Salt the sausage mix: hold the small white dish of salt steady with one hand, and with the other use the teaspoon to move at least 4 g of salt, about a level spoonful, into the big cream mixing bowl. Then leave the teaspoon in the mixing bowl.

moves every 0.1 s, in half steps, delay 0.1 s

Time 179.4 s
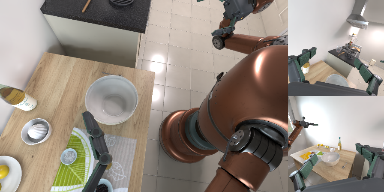C567 R573589370407507464464476590138e655665421 L466561258463507593593498537138e537628181

hold
R500506500e510500508 L500504500
R499518502e525504520 L499518502e497518501
R499538502e535514532 L497538503e497536503
R499554504e541528534 L496556505e496554505
R497568503498500499500e541542528 L497568503e496566505
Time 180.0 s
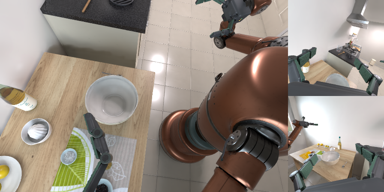C567 R572595370407507464464477590138e660667425 L465566258463507593593498537138e537633181

R497566501e534544525 L497566501500500500500e495566507
R500558500e521540525 L500558500e494562506
R502552501e514536526 L502552501e491556507
R501546496497498503500e557506544 L502552501e492556505
R499548496495496502500e615454565 L503550499e494556506
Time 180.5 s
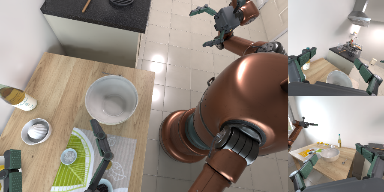C567 R572607371407507464464478590138e666675430 L465579258463508593593498537138e536647183

R494556504499498497500e622432567 L503544497e492554505
R492552510501500496500e573456550 L506532496e487546506
R492536510e522492523 L505516498
Re499506508
R502500501500500500500 L504496499
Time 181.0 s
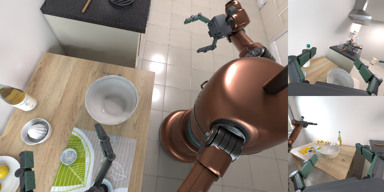C567 R570616372407508464463479590138e681667440 L465586258463507593593498537138e534655184

hold
hold
hold
R481504500500502494460 L493518495498502499460
R460508498498502487460 L483536489496502501460
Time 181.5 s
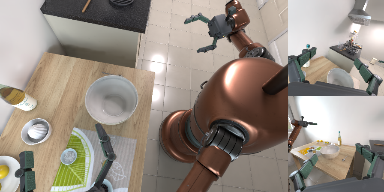C567 R570616372407509464463479590137e681666441 L466586258463508593593498537137e534655184

R427516497498504476460 L466566483490504498460
R405522498496506469460 L453584477488504498463
R391524497495508462460e363418527 L447596475484506496500
R384524497495510460460e348426513 L444604471485506495500
R379524495496512458460 L442608471484506496500
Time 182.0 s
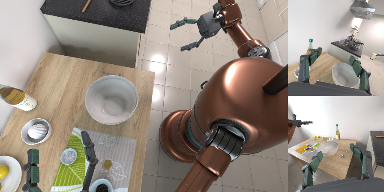C567 R551620371410528467463490592097e658651447 L456603253467516593594500533098e534659185

R377526494496512458460 L442612471484506496500
R376526496496514458460 L442610471482508496500
R376528496496514458460 L442610471482508496500
R376526496498516459464 L442610471482508496500
R375526493500518460500 L444612471484506496500
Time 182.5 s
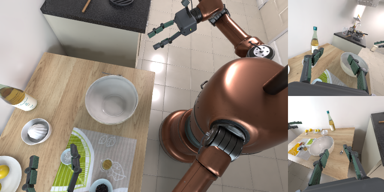C567 R524626371420553474471504596052e626638443 L444627247473528592596501528096e532659187

R375528493499520461500 L448612473484506496500
R377530492499520461500 L455614477484506496500
R380534491501522462500 L464618481482508496500
R383538488501522462500 L473620486482508496500
R387548483503524463500 L481622489485508495500
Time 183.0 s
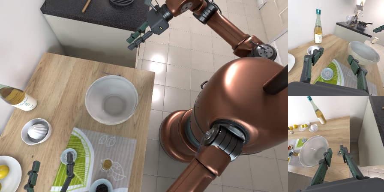C567 R498633370436575484488510599034e600626427 L434652243480539590598501522096e528659190

R394556481504524465500 L488620493487506495500
R404566478506526466500 L495618496489506496500e496532518
R414576478505526468500 L499612497490504498500
R429588479507526469500 L502594501494504500500
R445600482506524470500 L502574501496502499500
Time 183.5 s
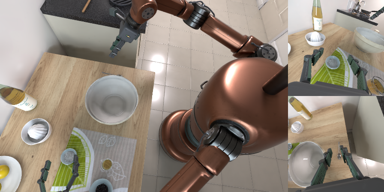C567 R477647366456590496508508599034e580618404 L433677241484546587598500517096e527665194

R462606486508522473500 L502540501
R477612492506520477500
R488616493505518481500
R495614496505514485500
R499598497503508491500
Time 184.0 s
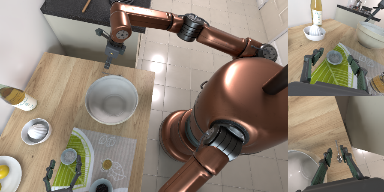C567 R472671364473596505523501597034e572622386 L433682242485547587599500517096e528667194

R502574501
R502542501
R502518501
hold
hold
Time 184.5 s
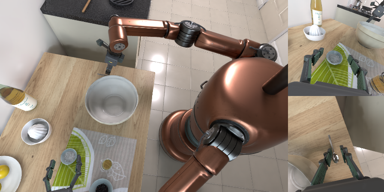C567 R472681364475597506525500597034e571626385 L433682241485547587599500517096e528667194

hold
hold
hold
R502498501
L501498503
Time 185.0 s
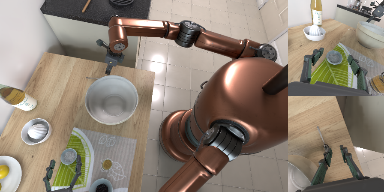C567 R472681364475597506525500597034e571626385 L433682241485547587599500517096e528667194

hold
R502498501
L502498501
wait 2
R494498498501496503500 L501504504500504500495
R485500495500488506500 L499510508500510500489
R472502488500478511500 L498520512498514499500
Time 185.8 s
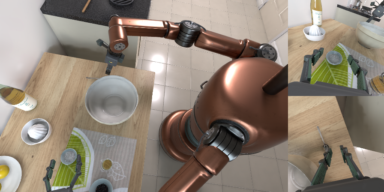C567 R471680364474596506524500597034e571626385 L433682242486547587599500516094e527667195

R461506484499470515500 L496526511498516499500
R452506481500464519500 L499530508497512501500
R448506479499460521500 L501532504
R446508478500458523500 L501526503
R448508479501460522494 L500520500500500500488
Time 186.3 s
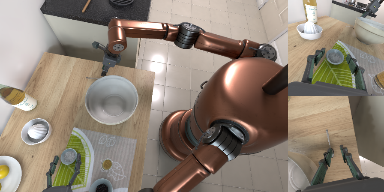C567 R462682360463593498500502600034e571629383 L432688244494547588600500507085e522666200

R453510483500464519500 L500510500
R459512483498470516500 L502504501500500500480
R471518487499476515500 L502500501
R482522491500484511500
R491526495
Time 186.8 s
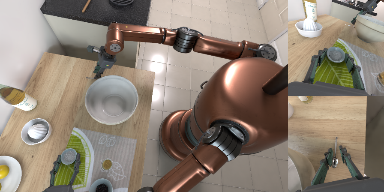C567 R453685357453588488476500597028e570633379 L432691244494547588600500507069e522667200

R498526495
R501524498 L500498500500500500493
R503518499
R502510501 L502498501
hold
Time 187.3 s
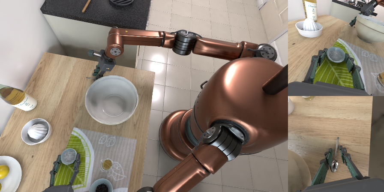C567 R452690356452587487474499596028e570636379 L432691244494547588600500507069e522666200

hold
R502498501500500500472 L502498501500500500504
hold
hold
hold
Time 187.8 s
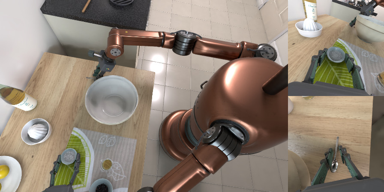C567 R452690356452587487474499596020e570636379 L432691244494547588600500507069e522667200

hold
hold
hold
hold
hold
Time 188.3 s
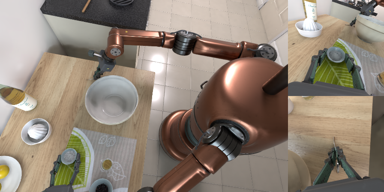C567 R452690356452587487474499596003e570635379 L432691244494547588600500507069e522667200

hold
hold
R506494502
R511488504
R526480509500502500500
R545474516498506499500e527518573
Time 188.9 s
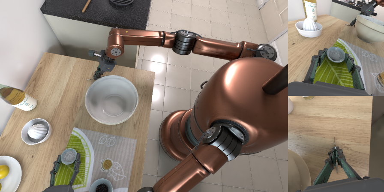C567 R453689356452587488474499597002e571636382 L432691244494547588600500507069e522667200

R570474523498512499500
R590476526498518499500
R608484526500524500500
R615490522499526497500
R619496517499530497500
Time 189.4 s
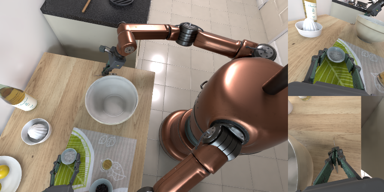C567 R470685361449586493485499599002e582641405 L432691244494547588600500507069e522667200

R619498513499532497500
R619504505499536497500
R614508501499538497500
R603514497499536497500
R589516496501530498500
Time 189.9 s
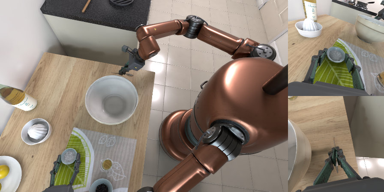C567 R495685362449586505510500599002e592642418 L432691244494547588600500507069e522667200

R565518496501522496500
R546520497501514498500
R524518498
R513516500500504500522
hold
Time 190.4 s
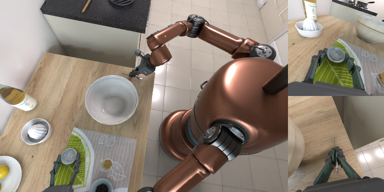C567 R506689361451586512523500597002e594644420 L432691244494547588600500507069e522667200

hold
hold
hold
hold
R503498499499500497505
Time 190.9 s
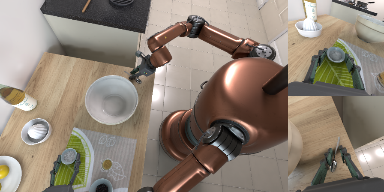C567 R506690361451586512524500597028e594644420 L432691244494547588600500507069e522667200

R500494500498500495500
R500490500497500490500
R497484501497500484500
R496480501495498477500
R493478502494500470500
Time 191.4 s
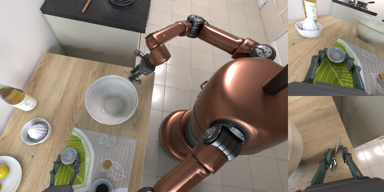C567 R506688361457590511524500597033e592642418 L432691244494547588600500507069e522667200

R490482503491500465500
R489484502491500461500
R488488504491500459500
R489488502491500459500
R489488502491500459500
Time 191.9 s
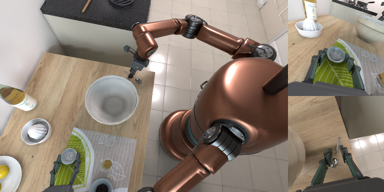C567 R504685362483598504523500597033e583636408 L432691244494547588600500507069e522667200

R489490502491500461500
R489490502492500463500
R492494504493500472500
R495494502497500480500
hold
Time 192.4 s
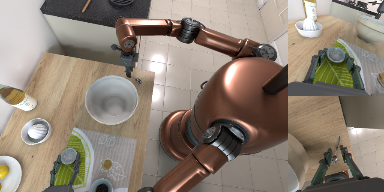C567 R501683362510599497523500597033e575630393 L432691244494547588600500507069e522667200

R499498502499500496500
hold
hold
hold
R502500501502506501497
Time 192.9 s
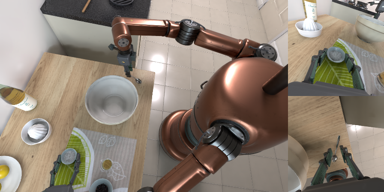C567 R501683363514599497523500597033e574630392 L432691244494547588600500507069e522667200

R504500501500514500500
R503502503500524500500
R505504504499534502500
R505506504499540502500
R507506505499542502500
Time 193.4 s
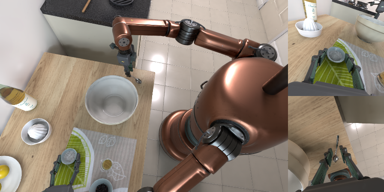C567 R502684363513599495537500593030e575631394 L432691244494547588600500507069e522667200

R505508504500542500500
R504510506500538500495
R503514503500530500500
R503518503500520500500
R504524501500510500500
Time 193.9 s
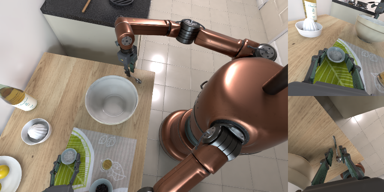C567 R502686364510599492561500579025e577634397 L432691244494547588600500507069e522667200

R502524501e503522499
R502520501
R501514498
hold
hold
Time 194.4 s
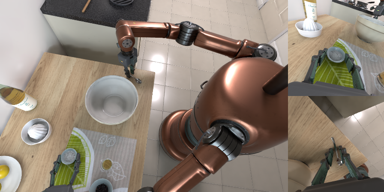C567 R503690364510599491563500577025e577638397 L432691244494547588600500507069e522666200

hold
R502498501500500500475
hold
hold
hold
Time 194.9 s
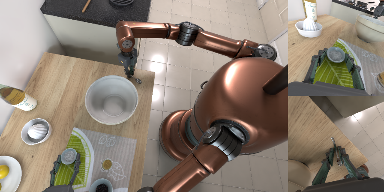C567 R503691364510599491563500577012e577638397 L432691244494547588600500507069e522666200

hold
hold
hold
hold
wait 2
R500496500 L500496500
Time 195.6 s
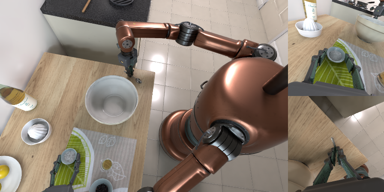C567 R503691364510599491563500577006e577638397 L432691244494547588600500507069e522666200

R502490501 L500490500
R502476501 L502480501
R506458500 L504468501
R508440501 L506458502
R511430500e502448511 L508454503
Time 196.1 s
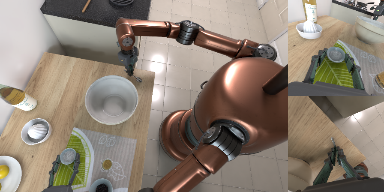C567 R503685364510599491563500577006e577635398 L432686244494548588600500507069e522665199

R511430498e504440512 L508454503
R513438498e504442512 L508462503
R511456498 L506472502
R506476500
hold
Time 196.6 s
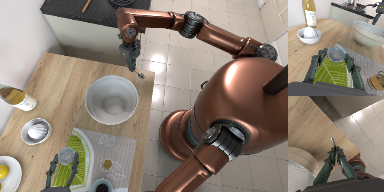C567 R505673363510599492563500577006e578625400 L434679244494548588600500507069e523663197

hold
hold
L511488504
L522476510
L540458519
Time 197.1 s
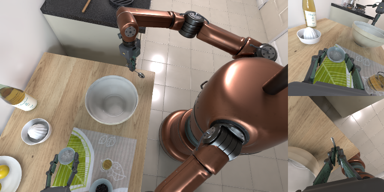C567 R505673363510599491563500577006e578625400 L435678245494547588600500507069e524663196

L553444523e538514471
L564434529e541514468
L568430531
L571430532
R502496501499502502500 L574432535503502499500
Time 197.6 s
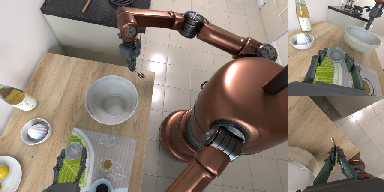C567 R505673363511599491563500577006e578625400 L447665251493548587600501508069e533665189

R503482499500504506500 L580440537
R503466497498506512500 L582448542
R506442494497510520500 L586458546
R508424490492514527500 L589466549
R511412487490516533500 L594476551
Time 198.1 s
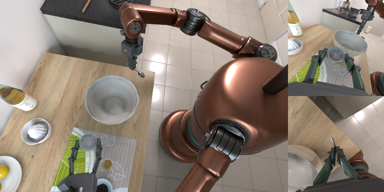C567 R506665362500600490567508574006e581623406 L465655259493548588600500508069e542668183

R512410485490516533500 L597484554
R513412481490516535500 L599492557
R511416474490518535500 L598496559
R510426465487518536500 L597498561
R510438459485518535500 L594498564
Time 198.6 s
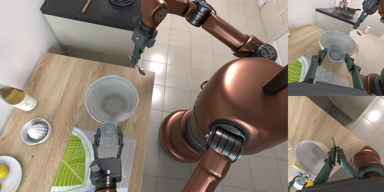C567 R508647358472595485571531563006e589619416 L486653271493547588600500508069e552674180

R508452448485516535500 L590500564
R507464439485516535500 L584500568
R506474430485516535500 L577500570
R504482423483516534500 L569502574
R503488420481514534500 L564504576
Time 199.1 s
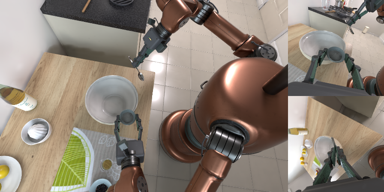C567 R509639345446582481567555550006e592621420 L503653286493547588600500507069e556676180

R503494420482512532500 L559504579
R501500426484512528500 L554504575
R502504430486510527500 L549502571
R501508439488508521500 L540502559
R501512445491506518500 L529500544
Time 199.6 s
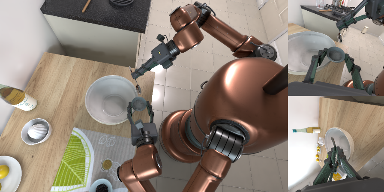C567 R509639329429567478557573538006e590626417 L515654301494547588600500507069e551675181

R499514461494504511500 L516500525
R499516472 L507500511
hold
R501506496
hold
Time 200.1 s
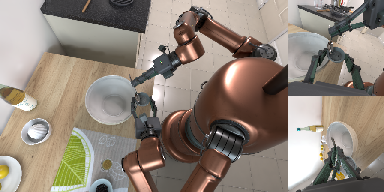C567 R509642323425563478554577535006e588628415 L517654305494547588600500507069e549674182

hold
hold
R502504501495498509500
R504510501489496517500
R505518504482494527500
R505522504478494530500
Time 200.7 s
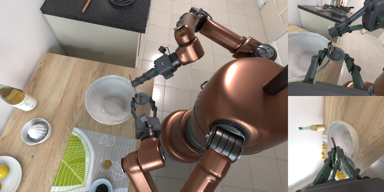C567 R509643323421555474547582532006e591634418 L517654305494547588600500507069e549674182

R506526502478492532500
R506526502478494530500
R508524503484494522500
R509522503487498512500
R511516504496500499500
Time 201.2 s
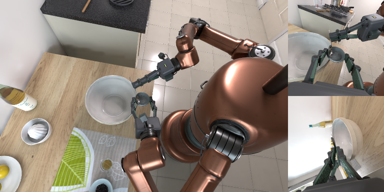C567 R510649324413535464529593521006e601652424 L517654305494547588600500507069e549674182

R516514504502502490500
R518508504507504479500
R518504504508506471500
R516500504510508465500
R516498504511508464500
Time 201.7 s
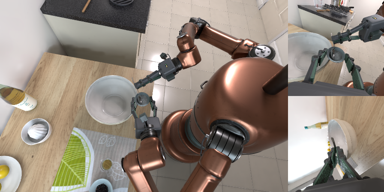C567 R513651325418548468543588523006e598647423 L517654305494547588600500507069e549674182

R514498503512508462500e458430474
R512498502510508459500e460432471
R508498501510508459500
R504498499510508459500
R503498499510508459500
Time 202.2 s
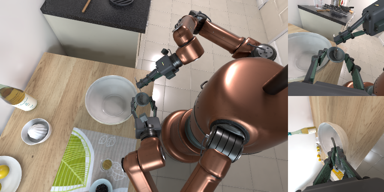C567 R515651325435572477567569526006e589633416 L517654305494547588600500507069e550674182

R502496501510508459500
R500496500510508459500
R501496498510508461500
R499496497510508461500
R498496499510508461500
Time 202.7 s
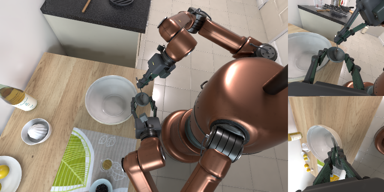C567 R515650325459590486586544525006e581623405 L517654305494547588600500507069e549674182

R496494499510508459500
R496494499509506458500e472452437
R494496498506506460500e477446441
R494496500502506460500e483446447
R494496500496504463500e487456453
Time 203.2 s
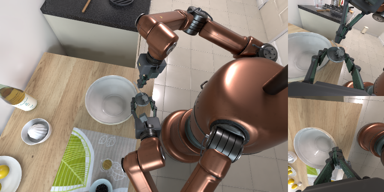C567 R514649324488599492597514522000e575613392 L517654305494547588600500507069e549674182

R493494502493502468500e491466461 Le499506504
R494496500491502478500
R496498501493502489500
hold
hold
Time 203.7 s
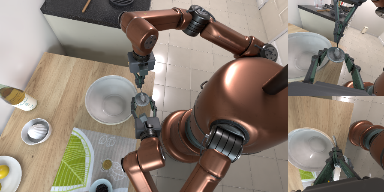C567 R513649325504599487598499521000e573609387 L517654305494547588600500507069e549675182

R502498501500500500500
hold
hold
hold
hold
